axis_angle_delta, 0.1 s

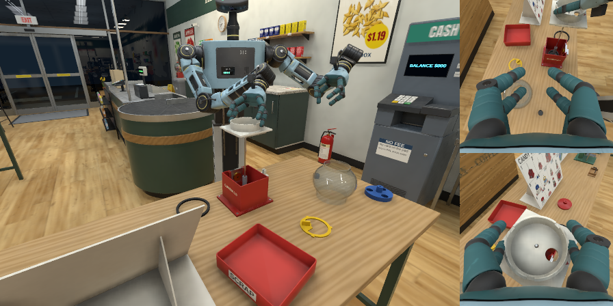R 561 -58 338, 62 -50 -60, -62 -78 0, 91, tips 19 -54 131, 19 54 131, -19 59 130, -19 -58 130. L 513 264 386, 37 -63 -68, -87 -50 0, 33, tips 19 25 131, 19 -25 131, -19 -25 131, -19 25 131. Base. Camera 1288 -241 519, -91 16 -38, 18 98 -1

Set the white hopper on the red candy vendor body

right position: 0.0 0.0 -0.8; gripper: 9.1; thumb: 0.0 0.0 0.0; index: 0.0 0.0 0.0; middle: 0.0 -4.8 -0.2; ring: 0.0 4.8 -0.2
left position: 0.0 0.0 0.0; rotation: 1.00 -0.05 0.01 0.1; gripper: 3.3; thumb: 0.0 -0.1 0.0; index: 0.0 0.0 0.0; middle: 0.0 0.0 0.0; ring: 0.0 0.0 0.0
base: 0.0 0.0 0.0
